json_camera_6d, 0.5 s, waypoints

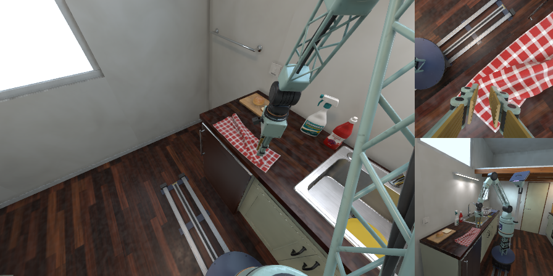R 282 63 805, 1 67 74, 21 -73 65, 26. Base. Head 19 48. Camera 907, 0 -66 -75
{"arm": {"position": [0.282, 0.063, 0.805], "rotation": [-0.978, -0.151, 0.145, 0.209, -0.729, 0.652], "gripper": 0.026}, "base": [0.000, 0.000, 0.000], "head": [0.329, 0.845]}

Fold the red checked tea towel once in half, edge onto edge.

{"arm": {"position": [0.201, -0.082, 0.893], "rotation": [-0.748, -0.498, 0.439, 0.664, -0.558, 0.498], "gripper": 0.023}, "base": [0.000, 0.000, 0.000], "head": [0.330, 0.844]}
